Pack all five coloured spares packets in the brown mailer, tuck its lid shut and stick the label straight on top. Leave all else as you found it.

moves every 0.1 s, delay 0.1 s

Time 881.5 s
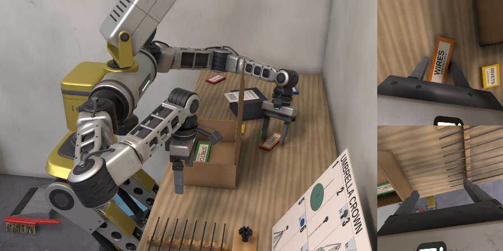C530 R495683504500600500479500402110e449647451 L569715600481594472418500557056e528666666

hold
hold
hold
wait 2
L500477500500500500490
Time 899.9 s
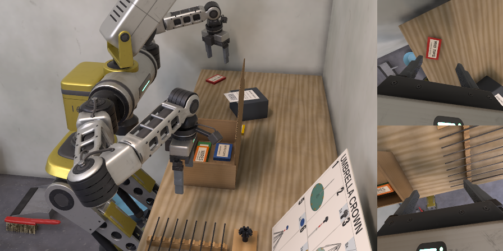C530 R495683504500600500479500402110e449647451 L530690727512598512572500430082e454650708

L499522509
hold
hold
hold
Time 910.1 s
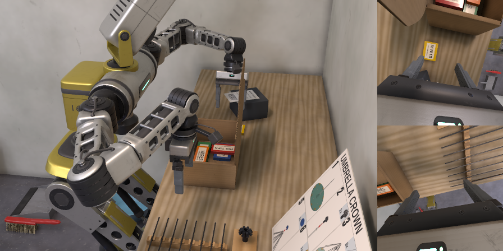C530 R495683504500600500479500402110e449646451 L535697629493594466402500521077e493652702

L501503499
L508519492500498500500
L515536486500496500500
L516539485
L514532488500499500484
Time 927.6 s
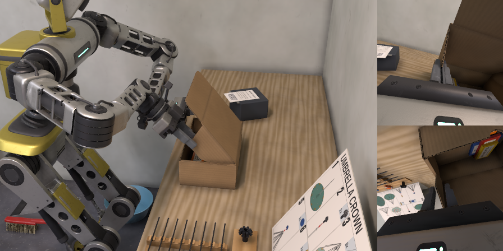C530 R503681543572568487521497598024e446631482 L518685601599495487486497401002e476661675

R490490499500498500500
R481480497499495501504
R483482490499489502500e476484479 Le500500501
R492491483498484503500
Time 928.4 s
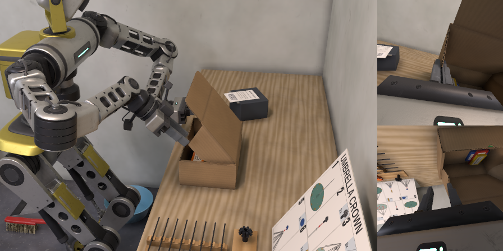C530 R497673535570571505492501600034e426625468 L518685601599495487486497401002e476662675

R504492490498482502500
R506491492498481503508
R508490496497481503500
R510488500497482502508e502489502
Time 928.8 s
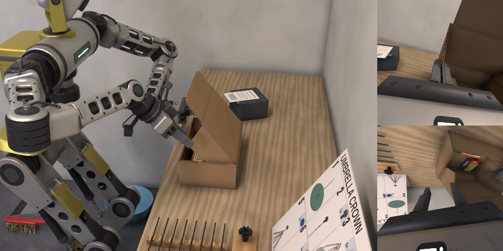C530 R498670530564574522465503594048e416622464 L518685601599495487486497401002e476662675

R512488503498482502500
R513488503498481503507
R513487504497481503500
R513487505497482503508
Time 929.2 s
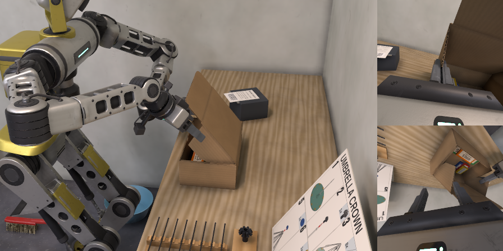C530 R503665531553577535441504581063e418619465 L518685601599495487486497401002e476662675

R512487504498482503500
R512488504498481502507
R512487504498481502500
R512487504498482503508
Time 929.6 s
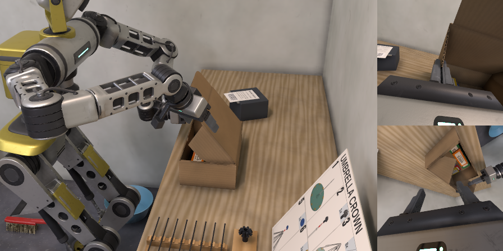C530 R509658533537580546419504559078e429617470 L518685601599495487486497401002e476662675

R512487503498482503500
R512488503497482502508
R512488504497482502500
R512488507498483502500
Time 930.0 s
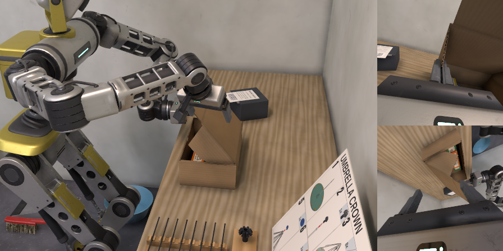C530 R514653534523583551407502538094e437616475 L518685601599495487486497401002e476662675

R511491516499487502500e524492523
R509495528499491501500
R507498541
R505502549
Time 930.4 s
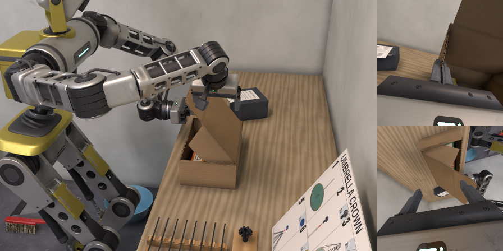C530 R518649541509585553402500518094e447613485 L518685601599495487486497401002e476662675

R500507547500500500500
R494512539500500500496
R486517527
R481522518500500500489
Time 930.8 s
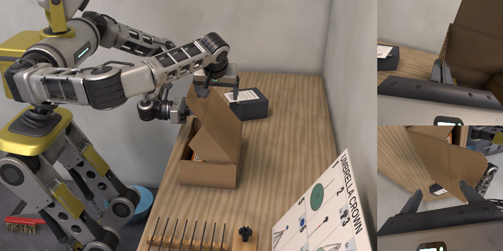C530 R518652560509585552401500517090e453613492 L518685601599495487486497401002e476662675

R480528510
R482533506500500500488e494509490
R491536503
R501534500500500500495 L501498499
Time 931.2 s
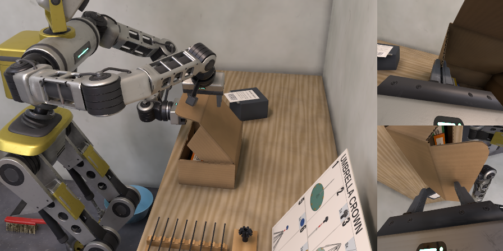C530 R510662566509585552401500517066e452616489 L518685602599495487487497401002e476662675

R504526500500500499500
R505516499499500496495
R505509498499500495500
R505507498499500496500
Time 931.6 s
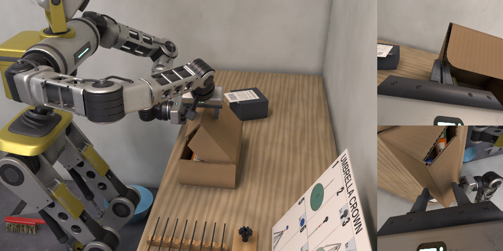C530 R511671566510585552401501517057e452620489 L518685602599496487487497401002e476662675

R504506498
hold
hold
R501502498499501499497
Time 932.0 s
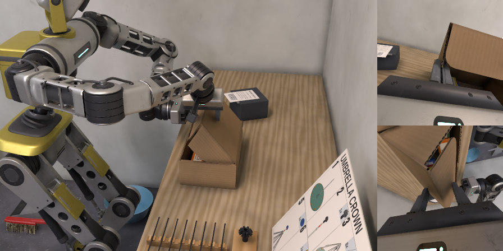C530 R512672566512584552401504516057e452621489 L518685601599497487487497401002e476662675

R501502499499501499496
R501502499500500499500
hold
hold
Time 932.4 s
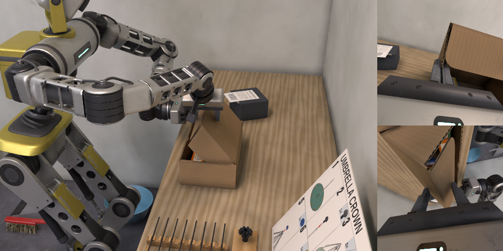C530 R512672566513585552402505517054e452621488 L518685601599496487486497401002e476662675

L500500500500500499520
hold
R500501499499500500503
hold
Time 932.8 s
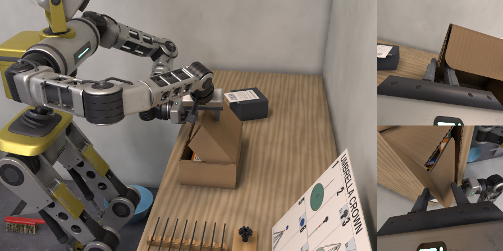C530 R512672566513584552402505517054e452621488 L518685601599496487486497401022e476662675

L498500501
L482500504501500500500
R500501499500500500503 L466500510503500501500
L471497519509499502500e487503517
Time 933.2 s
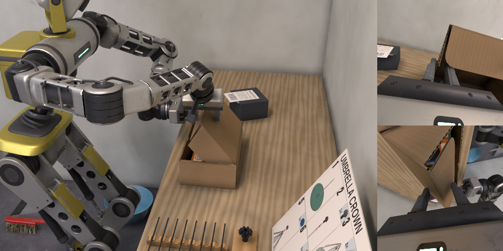C530 R512672566513585552402505517055e452621488 L513685603599496486486498401022e474663677

R501502499 L487493527515498502500e488492525
R498508499498500494497 L498492530518497503500e491483527
R493514500497500487500 L502493529519497503500e493480524
R490517500497500484500 L504497525519498503500e494481520
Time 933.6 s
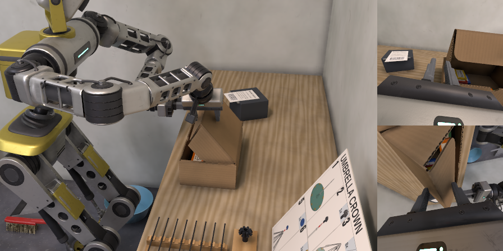C530 R512673566516584551402509517055e451620488 L507682613599502489489516402022e471660685

R491518500497500484500 L507500522519498503500
R492519500496500484500 L510502519519497503500
R492519500496500484500 L511504517519497503503
R493520500497500484500 L512505516519497503500
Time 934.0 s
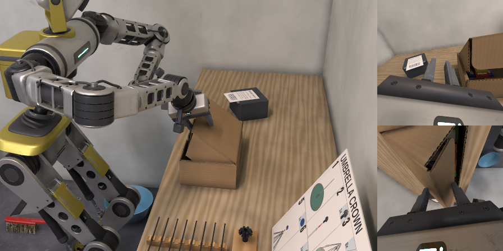C530 R507681566539580546408536516055e446620482 L511682623599509494491546412022e468651693

R493519500498500485518 L512506516519498504500
R492513501499501493500e498510497 L512506516518498504500
R491506502500501502517e500500500 L511505516518497503500
R488504503501500507500e501496501 L511505516519497503500e502492502
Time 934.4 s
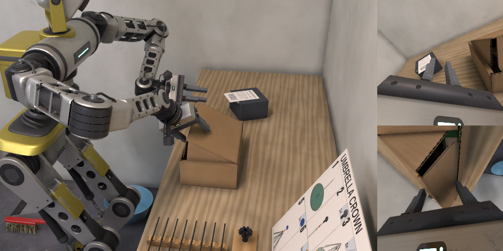C530 R504687567552573545415551515074e445625481 L515684629599515500490566426025e467648695

R488504503502500508505e500496500 L511505516519498503500e502491501
R489508502501501506500 L512504516519498503503
R490515502500501504500 L511505516519498504500
R492520502 L511504516518497504500
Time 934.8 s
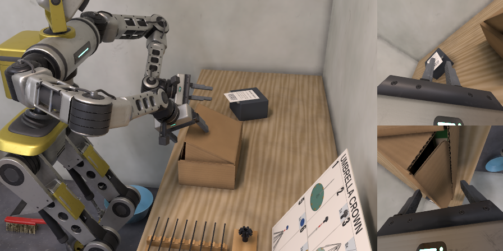C530 R500689568545577545411543517096e445624481 L520686636598517508490584447028e468645696

R493523501 L511505516518497503500
R496521500 L512505516519498503500
R498517500 L511504516519498503500
R499510500 L511504516519497503503
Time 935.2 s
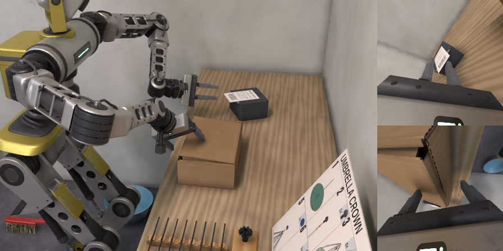C530 R497697568544577545411541517096e445630481 L525688643597519517487595472028e468643697

L511504515518497503500e505495497
L507503509511499502500
L502501503504500501500
hold
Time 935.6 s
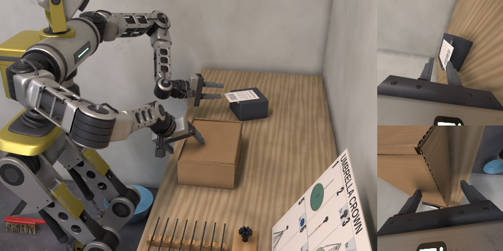C530 R497699568545577545411542517096e446632481 L529690649595517524483598495031e469641696

hold
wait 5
L501500500
hold
hold
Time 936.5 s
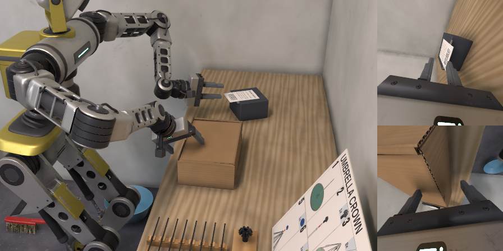C530 R497699568545577545411542517096e446632481 L529690649595518524483598496031e469641696

hold
R502482498500501503496 L504510501501500496494
R505465494500503505473e499468499 L509519502502500493493
R513467487500506508500 L511518503502500494500
R518481481499510512477 L512511503501500497500
